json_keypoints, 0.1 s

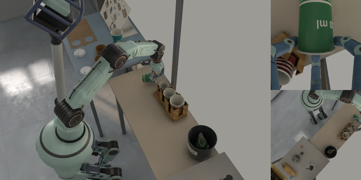R 493 328 73, 0 -2 -100, 73 68 -1, 46, tips 0 -44 147, 38 22 146, 5 -2 135. Base. Camera 249 -868 1437, 5 63 -77, 99 -15 -6
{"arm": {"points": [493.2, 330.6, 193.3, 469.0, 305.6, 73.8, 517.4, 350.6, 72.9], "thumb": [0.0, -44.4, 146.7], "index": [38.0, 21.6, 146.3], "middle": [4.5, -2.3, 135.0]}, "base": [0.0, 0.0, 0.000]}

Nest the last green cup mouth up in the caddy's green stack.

{"arm": {"points": [470.5, 332.8, 242.8, 473.5, 302.2, 123.9, 512.2, 336.1, 127.4], "thumb": [0.0, -40.9, 145.7], "index": [34.1, 16.4, 145.5], "middle": [4.8, -2.4, 134.8]}, "base": [-0.1, 0.0, 0.000]}
